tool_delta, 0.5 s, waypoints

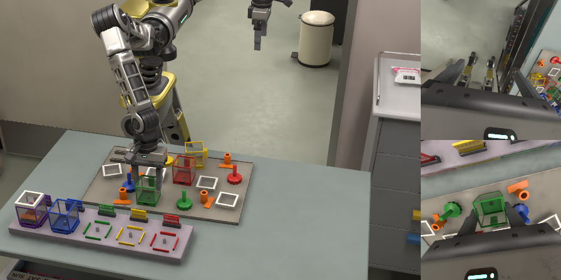R -187 1054 1336, -2 99 -10, -98 0 21, 58. L 168 817 1828, 0 100 0, -24 0 -97, 110. Base. Camera 1123, 0 56 83, 100 0 0

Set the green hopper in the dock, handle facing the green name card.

R528511447500500500495
